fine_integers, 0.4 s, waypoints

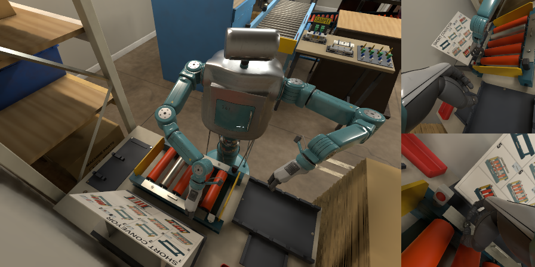R 623 -55 73, 2 0 -100, 99 -17 2, 6, tips 14 32 106, 22 62 107, 7 45 71. L 479 241 247, 0 -1 -100, -71 70 -1, 20, tips 15 -29 125, 21 -64 125, 4 -64 125. Base. Camera 897 58 941, -62 -20 -76, -31 95 1
62289,-5487,7284,23925,20177,175,649,1440,3195,10557,2228,6214,10735,664,4474,7103,47904,24059,24730,12062,-28999,131,2001,1494,-2906,12473,2127,-6387,12513,401,-6427,12541,0,0,0

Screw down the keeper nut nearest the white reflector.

62297,-5514,7288,23927,20167,169,0,968,3942,10538,2521,5329,10620,663,4472,7071,47899,24062,24730,12063,-28999,131,1999,1483,-2862,12430,2129,-6380,12514,399,-6420,12544,0,5,2
